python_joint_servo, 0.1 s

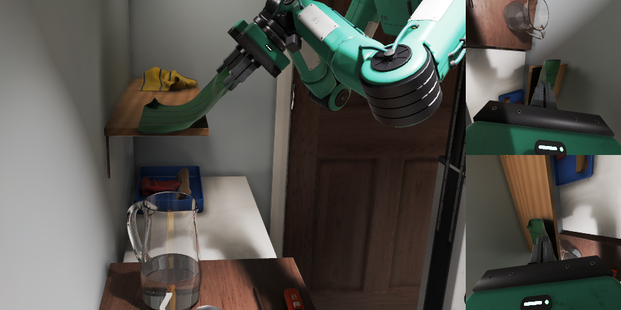R joints 15 9 -36 127 -11 -98 -56, 533 -87 445, 70 0 -71, -71 0 -70, 2. L joints 45 35 -68 128 13 -96 -17, 533 110 446, 70 0 -72, 72 0 70, 2. Torso joints 938. Base. Camera 639 1175 618, -10 -95 -30, -99 10 2
right.servo_j([0.267, 0.151, -0.631, 2.216, -0.186, -1.713, -0.975])
right.gripper.move(0.002)
left.servo_j([0.787, 0.605, -1.185, 2.242, 0.230, -1.672, -0.295])
left.gripper.move(0.002)
torso.move(0.938)
base.move(0.000, 0.000, 0.000)

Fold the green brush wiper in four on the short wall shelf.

right.servo_j([0.331, 0.106, -0.593, 2.214, -0.116, -1.862, -1.014])
right.gripper.move(0.003)
left.servo_j([0.829, 0.582, -1.130, 2.240, 0.373, -1.748, -0.324])
left.gripper.move(0.003)
